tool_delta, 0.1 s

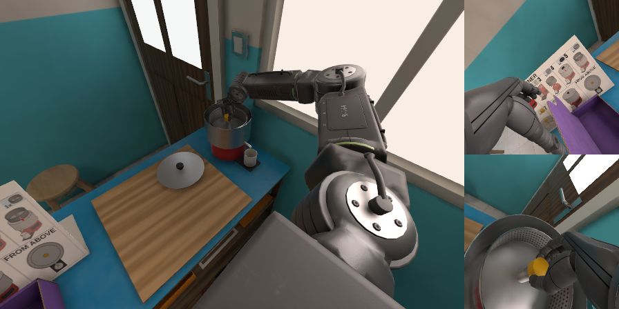R -18 468 653, 0 100 -2, -41 2 91, 25, tips 12 22 104, 18 60 105, 3 61 105, -11 54 103, -23 56 92. L -527 302 -62, 0 100 0, 73 0 -68, 81, tips 13 10 103, 18 -89 104, 3 -90 105, -11 -90 102, -24 -88 86. Base. Head -47 47. Camera 666, 0 73 68, 100 0 0

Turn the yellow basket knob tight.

R499501500498500568486t501510497i499490497m500494498r500500500l500500500 L500501500500500500500
